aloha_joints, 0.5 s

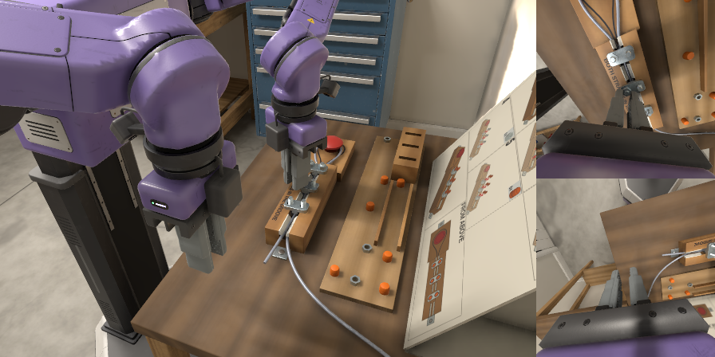R joints 159 54 25 121 -35 -88 68, 418 -277 143, 0 0 -100, 1 100 0, 18. L joints 105 17 75 103 -51 -93 -9, 420 -15 61, 0 0 -100, 87 -49 0, 12. Torso joints 706. Base. Camera 623 -520 472, -36 71 -60, 91 42 -5
[1.829, 0.302, 1.316, 1.793, -0.883, -1.616, -0.165, 0.13, 2.783, 0.943, 0.444, 2.120, -0.602, -1.537, 1.189, 0.19, 0.706, 0.000, 0.000, 0.000]

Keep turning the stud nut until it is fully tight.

[1.635, 0.371, 1.494, 1.842, -0.960, -1.819, -1.154, 0.00, 2.777, 0.945, 0.443, 2.122, -0.611, -1.530, 1.188, 0.19, 0.708, 0.000, 0.000, 0.000]
